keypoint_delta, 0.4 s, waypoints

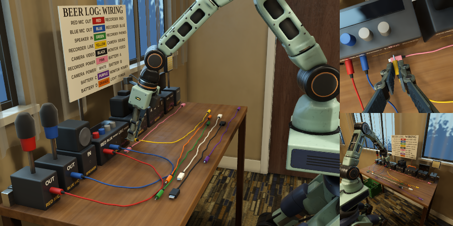R -138 414 1079, -32 94 12, 36 0 93, 11. Base. Camera 480, -1 30 95, 100 3 0

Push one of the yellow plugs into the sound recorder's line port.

R497500503504500510496500490 B500500500
